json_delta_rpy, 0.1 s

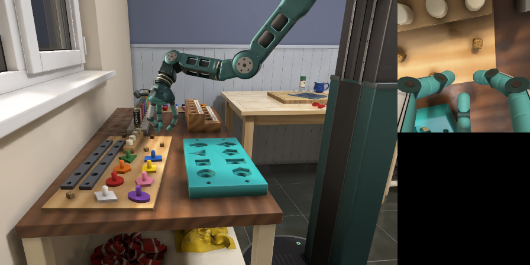R 546 -144 864, 0 0 -100, -71 -70 0, 30, tips 0 -23 153, 21 12 152, -20 12 152. Base. Camera 517 827 1154, -10 -95 -31, -99 11 1

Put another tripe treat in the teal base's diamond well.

{"arm": {"position": {"x": 7.7, "y": -7.9, "z": -1.1}, "rotation": {"roll": -0.1, "pitch": 0.1, "yaw": -1.0}, "grip": 0.21}}
